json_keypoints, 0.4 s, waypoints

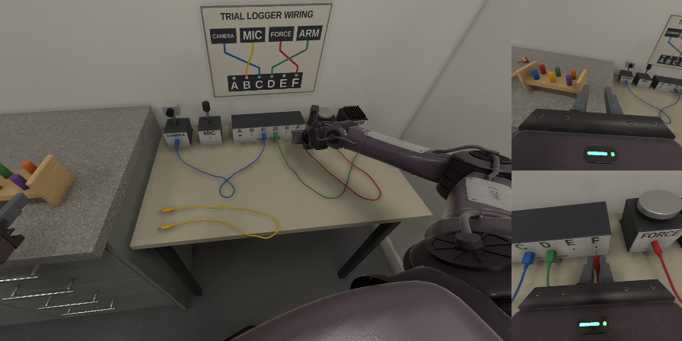R 655 -498 50, 74 -27 -62, -35 -94 0, 10. L 506 261 277, 95 -20 -23, -20 -98 1, 29. Base. Head -26 48. Camera 125 -36 595, 60 -30 -74, -44 -90 0
{"right": {"points": [566.7, -465.2, 123.7, 660.7, -483.6, 49.9, 650.2, -512.2, 49.9]}, "left": {"points": [391.5, 285.3, 304.0, 500.9, 237.2, 277.1, 510.9, 285.1, 276.6]}, "base": [0.0, 0.0, 0.000], "head": [-0.459, 0.831]}

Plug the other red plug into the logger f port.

{"right": {"points": [569.6, -466.5, 124.3, 661.9, -489.6, 50.4, 654.8, -508.8, 50.4]}, "left": {"points": [392.0, 285.2, 303.9, 501.3, 237.0, 277.0, 511.3, 285.0, 276.5]}, "head": [-0.457, 0.831]}
